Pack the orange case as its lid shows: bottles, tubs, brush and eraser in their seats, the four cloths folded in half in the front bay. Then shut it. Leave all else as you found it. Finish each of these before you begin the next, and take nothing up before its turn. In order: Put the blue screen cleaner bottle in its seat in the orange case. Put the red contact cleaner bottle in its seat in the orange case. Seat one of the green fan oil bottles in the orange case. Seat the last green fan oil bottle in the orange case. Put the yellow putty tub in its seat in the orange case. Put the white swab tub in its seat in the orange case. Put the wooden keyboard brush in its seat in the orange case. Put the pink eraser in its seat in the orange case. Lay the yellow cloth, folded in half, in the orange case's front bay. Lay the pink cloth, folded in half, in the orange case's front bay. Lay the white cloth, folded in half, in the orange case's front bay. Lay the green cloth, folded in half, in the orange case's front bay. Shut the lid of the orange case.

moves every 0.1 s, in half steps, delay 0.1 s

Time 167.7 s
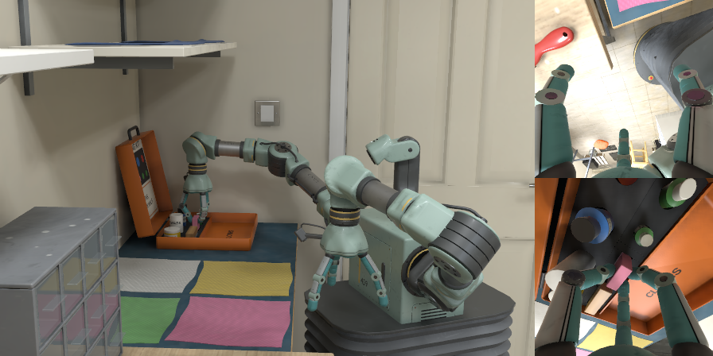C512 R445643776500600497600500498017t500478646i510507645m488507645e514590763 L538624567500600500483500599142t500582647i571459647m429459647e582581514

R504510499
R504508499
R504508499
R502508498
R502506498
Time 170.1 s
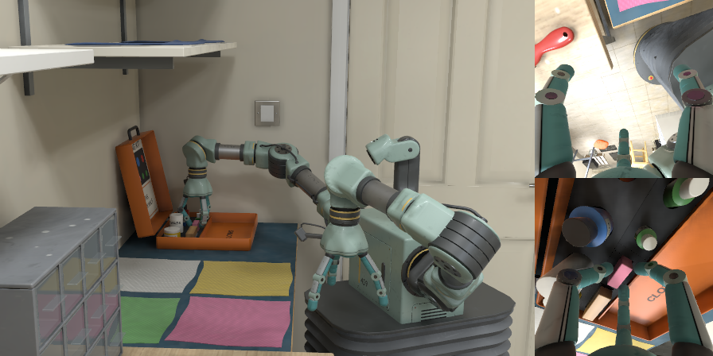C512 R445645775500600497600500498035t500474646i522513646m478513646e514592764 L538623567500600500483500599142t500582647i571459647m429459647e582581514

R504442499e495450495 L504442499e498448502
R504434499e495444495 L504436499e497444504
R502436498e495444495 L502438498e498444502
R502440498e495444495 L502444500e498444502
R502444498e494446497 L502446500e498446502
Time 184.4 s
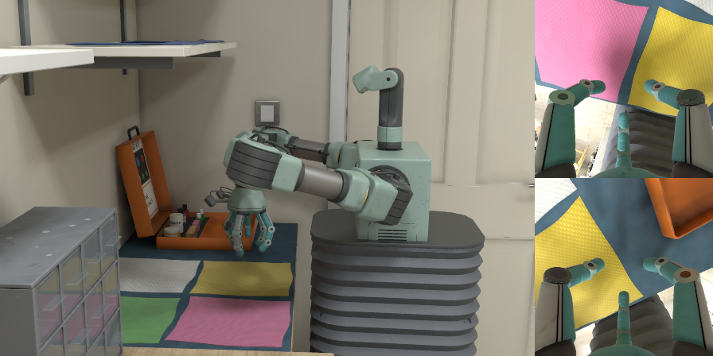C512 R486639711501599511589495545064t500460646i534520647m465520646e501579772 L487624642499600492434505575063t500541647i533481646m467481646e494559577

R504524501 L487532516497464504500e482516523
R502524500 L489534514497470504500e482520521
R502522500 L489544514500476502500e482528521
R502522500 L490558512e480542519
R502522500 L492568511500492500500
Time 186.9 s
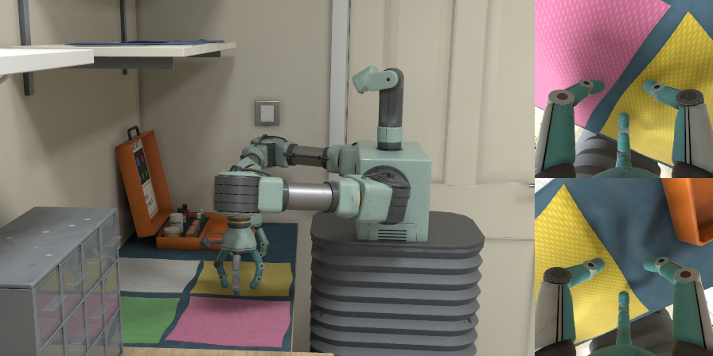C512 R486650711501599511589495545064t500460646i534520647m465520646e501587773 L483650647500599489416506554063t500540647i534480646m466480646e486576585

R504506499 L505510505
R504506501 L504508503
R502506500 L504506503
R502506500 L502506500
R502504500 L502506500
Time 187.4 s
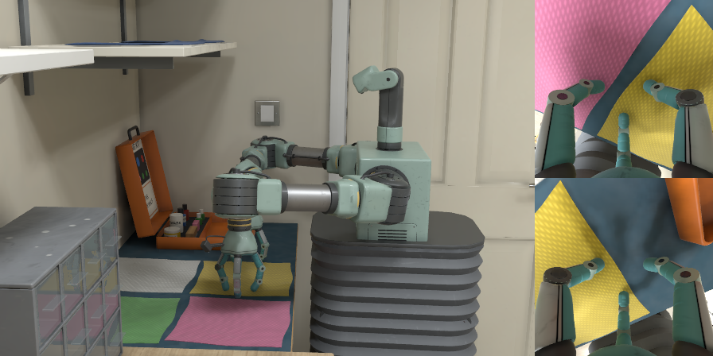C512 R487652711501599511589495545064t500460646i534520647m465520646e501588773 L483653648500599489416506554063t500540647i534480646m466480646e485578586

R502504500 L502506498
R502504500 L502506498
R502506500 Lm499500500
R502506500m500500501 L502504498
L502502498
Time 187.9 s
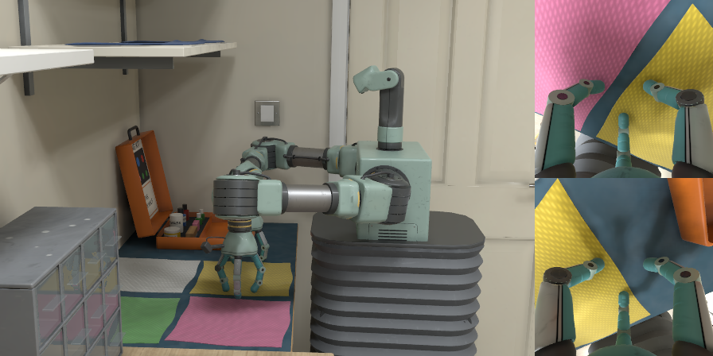C512 R487653711501599511589495545063t500460646i534520647m466520646e501588773 L483653648499599490416505554063t500540646i534480646m466480646e485578586

Lm499500501
R502504502 Lt500501500
hold
Rt500499501m499500502
Lm498500501
Lt500500501
hold
R502506500t500506500i496497500m505498500 L502504500t500496500i496502500m504502500
R501504496500500500500 L502504502t500495500
Ri496498500m505497500 L503504505t500495500i496502500
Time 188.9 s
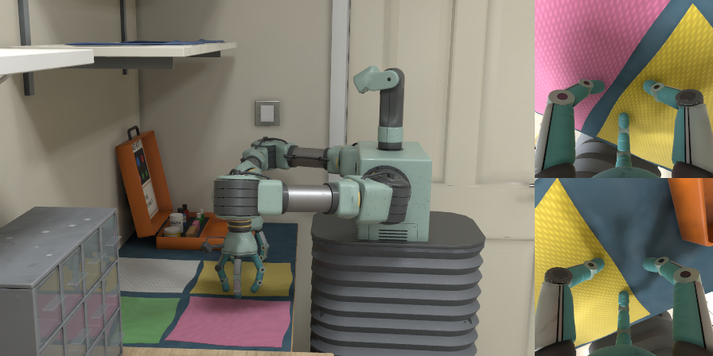C512 R487653711501599510589495545063t500460647i534520647m466520647e501589773 L483653648499599490416505554062t500540647i533480646m466480647e485578586

R501504496t500506499i496498500 L503504505t500495500i496502500m504503500
R503504496t500506500i496498500m504496500 L503504505t500494500i496502500m504504500
R501504496502500500500t500506500i496498500m500498500 L503504505i496503500m504504500
R501504496t500505500i496498500 L503504505t500494500i496503500m504504500
Rt500506500i496498500 Lt500499500m504504500
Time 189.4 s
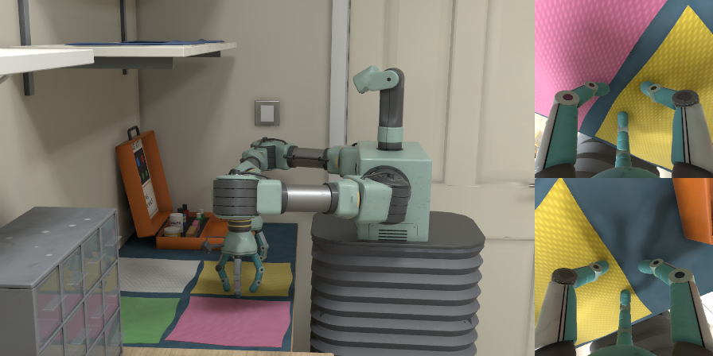C512 R487653710501600510589494545052t500468647i528516647m469521647e501589772 L483653649499599490416505554052t500535647i527484646m470481647e485578586

R503504496t500506499i496498500 L506504503i496502501m504504500
R503504496t500502499i496498500 L505504505i496502500
R505504497i496498500 Li496502500m504504500
R503504496i496497500 L503504505i495503500m504505500
R501504494i496497500 L503504505m504505500
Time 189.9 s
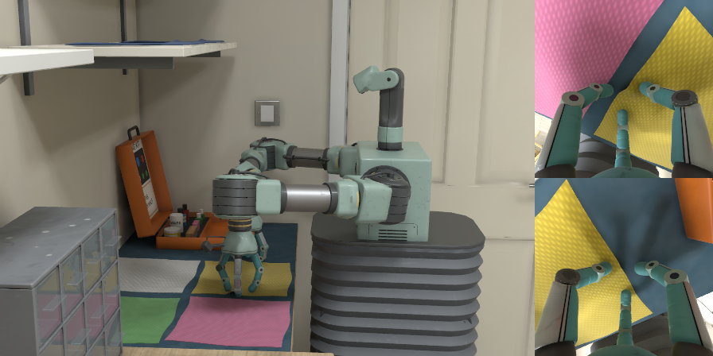C512 R486653709501599510589494545045t500471646i522513647m471521646e500589771 L483653649499599490416505554045t500534647i522487647m473482647e485578587

Rt500499500i496497500 L501504506i496503500m505505500
R501504494i496498500 L501504506i495503500m505505500
R501504494i496498500 Lt500501500i495503500m505505500
R501504494i495498500 L501504504i495503500m505506499
R501504494i496498500 L501504504i495503500m505506499
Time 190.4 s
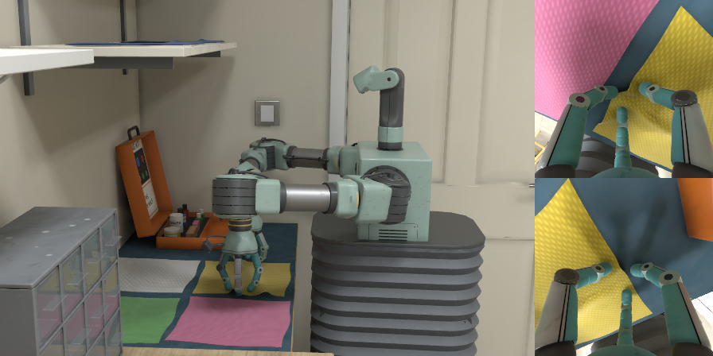C512 R486653708502599510589494545039t500472646i517510647m472522646e500589771 L483653650500599490416505554036t500533647i516491647m479484647e484578588

R501504492i495497500 L501504504i495503499m505506499
Ri495497500 L501502504i495503500m504505500
R501504492 L503502505i495503500m504504500
Ri495497500 L501504504i495503500m504504500
R501502494i495497500 Li494503499m505505499
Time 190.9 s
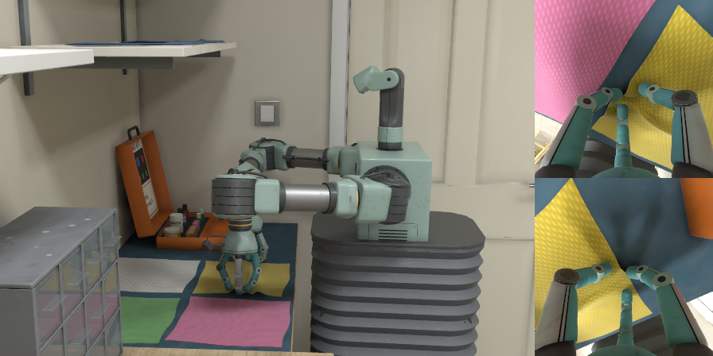C512 R486653708501599510589494545033t500472646i510506647m473522646e499589770 L483653651500599489416505554025t500532646i509495647m485489647e484578589

Ri495497500 L502504502i494503499m505505499
R501504496i495497500 Li494503499
Ri495497499 L502502500i495503500m504504500
Ri498499499m497496501 Lm504504500
Rt500508498i488493492m509489497 L502504500t500501501i497501499m501502499
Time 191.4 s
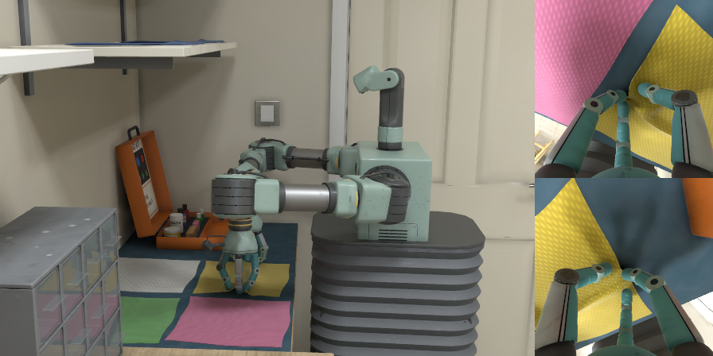C512 R486653707502599510589494545028t500472646i504502647m473521646e499589769 L483653651499599489416505554018t500532646i504498648m488492647e484578589

R500502498t500517494i479488483m520482491 Lt500490498i485507490m513508492
Rt500523490i474485476m528478485 L500504500t500480493i475513479m523514483
Rt500519491i480489482 Lt500475489i469516471m530518475
Rt500512495i490494493m513492493 Li475511478m526515479
Rt500509497i499499502 Lt500490496i491501495m516511487
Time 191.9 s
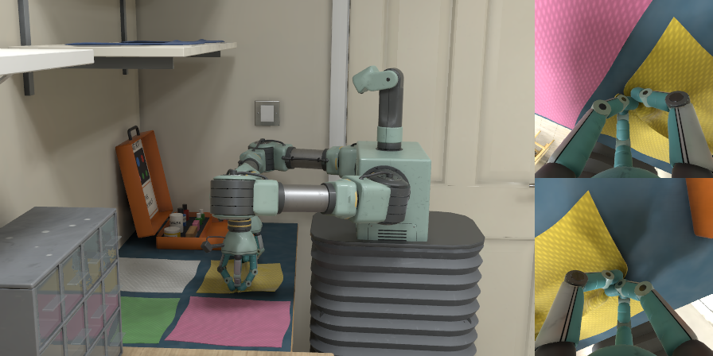C512 R486654707502599510589494545013t500491639i477487625m494505637e499589769 L483654651500599489416506554014t500512639i479516626m507502636e484579589

Rt500510496i502501504m510492495 Lt500496500i503495508m507507495
R502498500t500513494i501501502m513490493 Lt500496500m504506499
R502498500t500515493m514489492 Lt500507508i525482524m484495515
Rt500516493m515488491 Lt500499508
Rt500516491i500499499m515487489 Lt500525511m486498511
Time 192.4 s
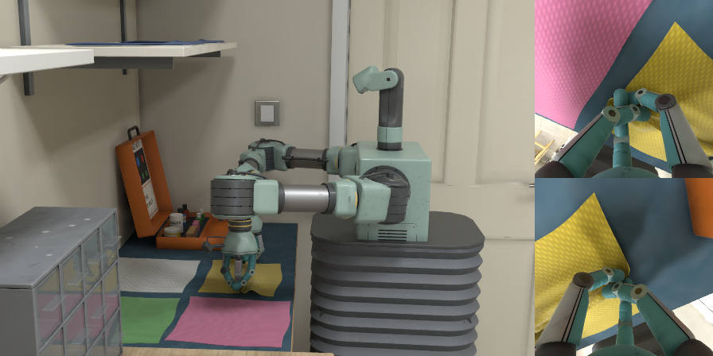C512 R486654707501599510589494545012t500492642i477487628m496507639e499589769 L483654651500599489416506554017t500509640i478517627m514502636e484579589

Rt500517490m516486488 Lt500562503
Rt500517490m517485487 Lt500565501
hold
Ri500500501 Lt500535498
Rt500517489m517483486 Lt500521498
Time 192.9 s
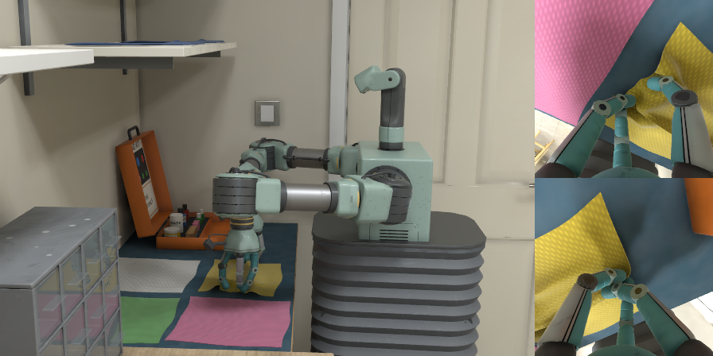C512 R487653707501599511589494545012t500495644i477486627m497509641e499589769 L484652651499599490416505554029t500552649i494507642m500494648e484578589

Lt500514498
Rt500518489i499500500m517482486 Lt500508498
Ri499500499m512482488 Lt500502498
Rt500513492m505486493 Lt500498499
Rm499491500 Lt500495499
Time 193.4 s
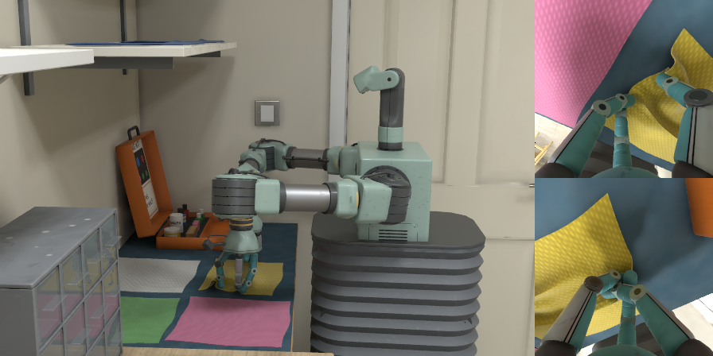C512 R486654707501599510589494545015t500504640i476486627m514501631e499589769 L483653651498600490416504554033t500559647i494507642m500494648e484578589

Ri501502501 Lt500495500
Rt500510493 Lt500495500
Rt500489506i528517520m474505515 Lt500495500
Rt500489506 Lt500495500
Rt500512491i499500500m500490496 Lt500494500
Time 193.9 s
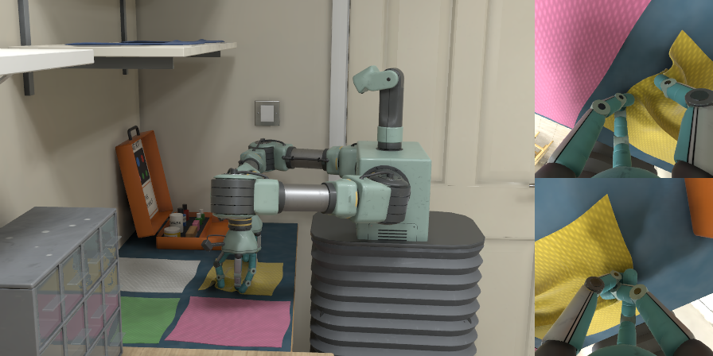C512 R486654707501599510589494545012t500503641i478486628m514501633e499589769 L483653652499599490416504554031t500556646i496506643m500493648e484578589

Rt500520486i490495491m511484486 Lt500495500i500496500m505510495
Lt500484499i489503492m516517486
Rt500518488i494497495 Lt500474496i480508482m526522475
Rt500512491i500501501m500490497 Lt500471495i479507481m527521472
Rt500510492i502502503m498491500 Lt500476495i487501490m520516478
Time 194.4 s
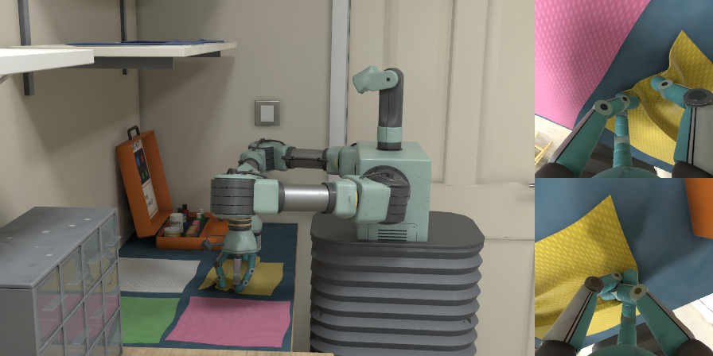C512 R486654707501599510589494545016t500504640i476485625m515501630e499589769 L483653652499600490416504554032t500546646i487514635m508500643e484578589

Lt500486496i497495502m512511486
Rt500510493 Li502491508m506508492
Rt500510493 Lt500496499m506508493
Lt500496499
Lt500497500i501492506
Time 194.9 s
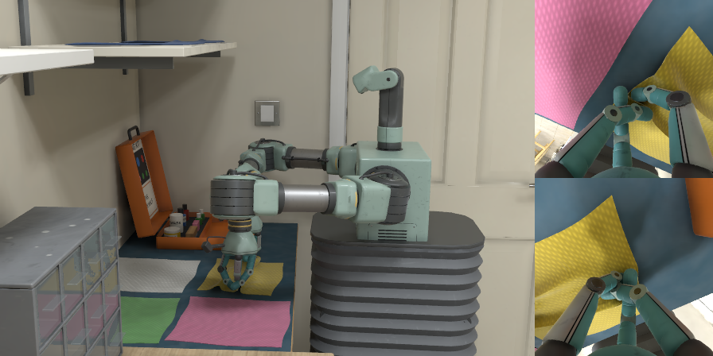C512 R486654707501599510589494545016t500505640i476485626m516501631e499589769 L483654651500599489416506554031t500520640i477521623m519506633e484579589

Lm507509491
Li501492505
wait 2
Rt500510492 Lt500498500
Lt500498499
hold
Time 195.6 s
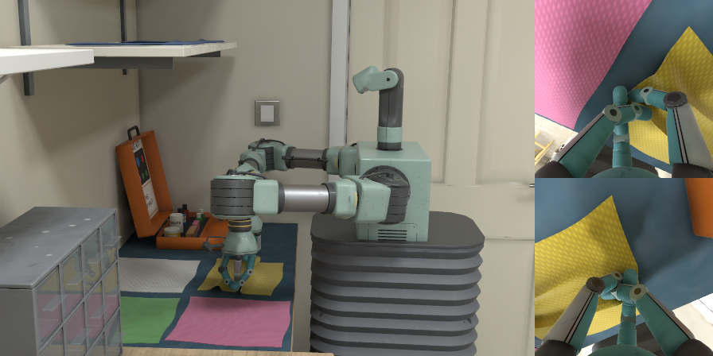C512 R486654707501599510589494545016t500505641i476485626m516501631e499589769 L483654651500599489416506554028t500516640i477521624m519505634e484579589

hold
Lt500500501
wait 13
Lt500500499
hold
hold
hold
hold
hold
hold
hold
Rt500488506i527517521m474505515
hold
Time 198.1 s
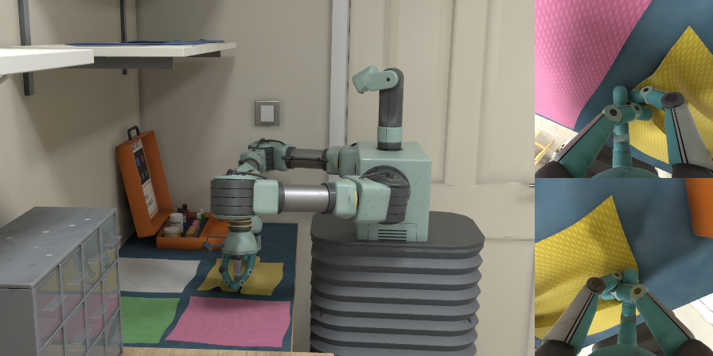C512 R486654707501599510589494545016t500505640i476485626m516501631e499589769 L483654651500599489416506554028t500515639i477521624m519505634e484579589

hold
Rt500499500i511508510m487498505
Rt500510495i500499502m506490495
Rt500518489i491493493m520485484
Rt500521485i488491487m524483479
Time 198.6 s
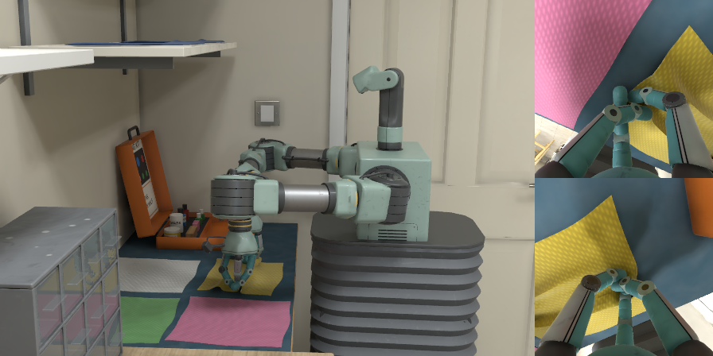C512 R486654707501599510589494545003t500496646i486495637m495507645e499589769 L483654651500599489416506554028t500515639i477521624m519505634e484579589

hold
Ri496494494 Lt500499500
Rt500517488i500498500m518481482
Rt500516488i502499502
hold
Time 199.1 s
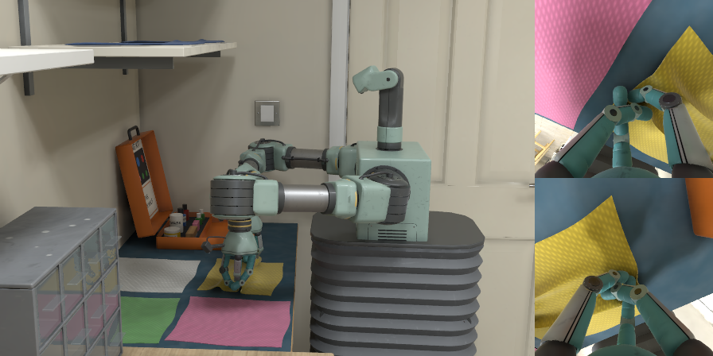C512 R486654707501599510589494545009t500500644i476486627m500510642e499589769 L483654651500599489416506554027t500515639i477521624m519505634e484579589

Ri501500501 Lt500501500
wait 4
Ri499500500
hold
hold
Ri500500499
hold
hold
Ri501500501
hold
Ri500500501
hold
Ri499500499
Rt500516489
Ri500500499
hold
hold
Ri501500501 Lt500499500
Rt500516488
R502496500i500500501 L502496500
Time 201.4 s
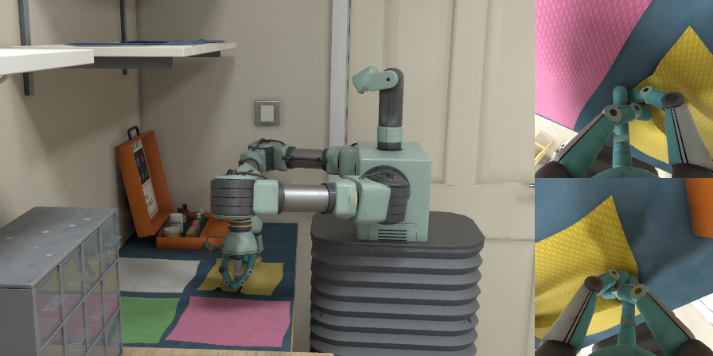C512 R486654707501599510589494545008t500500644i477486627m501510642e499589769 L483654651500599489416506554027t500515640i477521624m519505634e484579589

R502492500 L502492500
R502486500 L502486500
R502478500i499500499 L502478500
R502472500 L502472500
R502468500i500500499 L502468498
R504468501 L502468498
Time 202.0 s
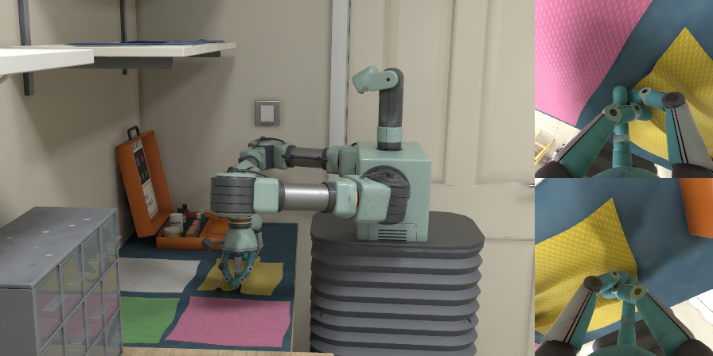C512 R486651707501599510589494545009t500500643i477487628m501510642e499587769 L483651651500599489416506554027t500514639i477521624m519505634e484577589

R502472500 L502472498
R502480500t500492504i527515520m488497505 L502478500
R502488500t500492503
hold
Ri515508509
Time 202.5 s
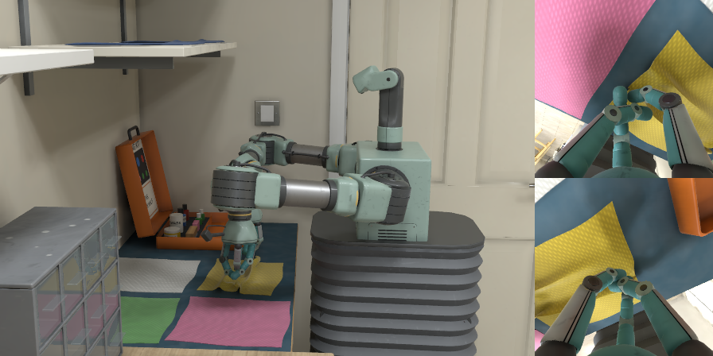C512 R486646707501599510589494545004t500493646i488494637m493507646e499584770 L483646651500599489416506554027t500514639i477521624m519505634e485574589

R502498500t500499500m499499500 Li504490506m503507491
hold
Rt500503498i511504507m504496498 Lm503507492
Rm504495497 Li505491509m502507495
Rt500505497 Li506491509
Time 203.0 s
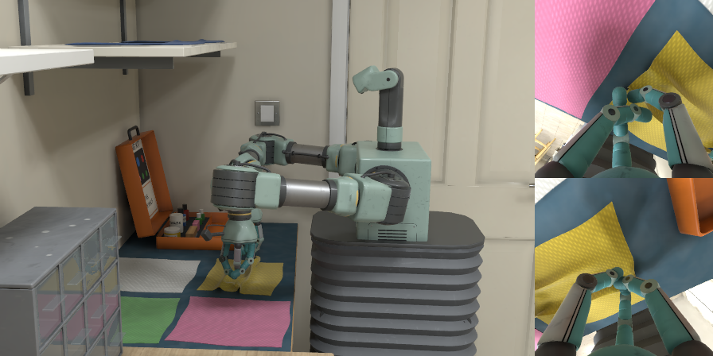C512 R486646707501599510589494545006t500491647i490497638m490509647e499584770 L483646651500599489416506554026t500514639i477519622m519504632e485574589

hold
Rt500506498
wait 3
Lt500503500i504492503m490501504
Lt500510500i507490510m488500507
Lt500524508i508490511m487500507
Lt500525508i509491512m487498506
Lt500525506i509492510m489497505
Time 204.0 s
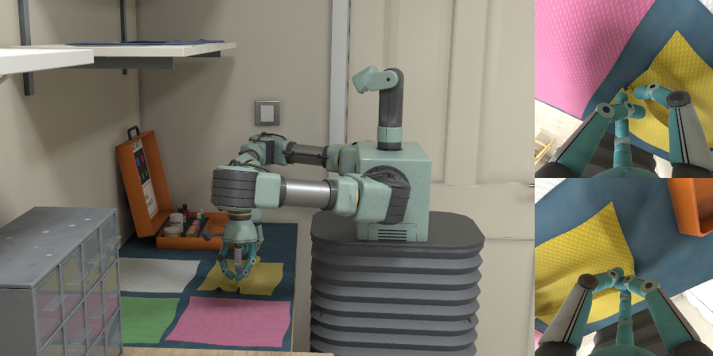C512 R486646707501599510589494545005t500491648i490497639m490509647e499584770 L483646651500599489416506554022t500530644i482513628m505500641e485574589

Lt500521502i509493509m489496504
Lt500519500i510493508m490496504
Lt500518498i509493507m493498502
Lt500515499i509493506
Lt500511499i509493505
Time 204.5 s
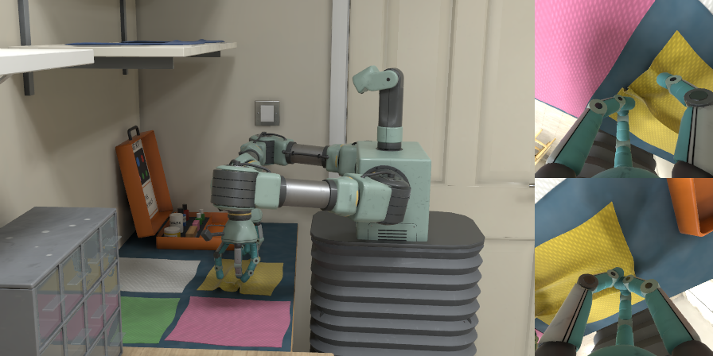C512 R486646707501599510589494545005t500491648i490497639m490509647e499584770 L483646651500599489416506554039t500562647i494505639m491493647e485574589

Li510493505
Lt500504500i510493505
Lt500503500i510494504
hold
Rt500492498i510503504m500497500 Lt500501500
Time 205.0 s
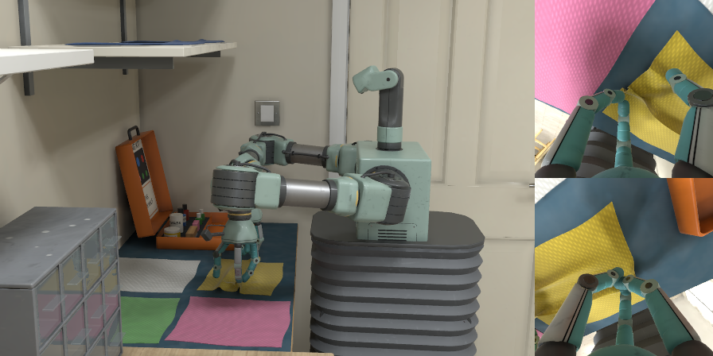C512 R486646707501599510589494545005t500491648i490497639m490509647e499584770 L483646651500599489416506554046t500572647i508496646m490494647e485574589

hold
Rt500479506i510504505
Rt500478505i511506505
Rt500478504i510506505
Rt500480501i510506504
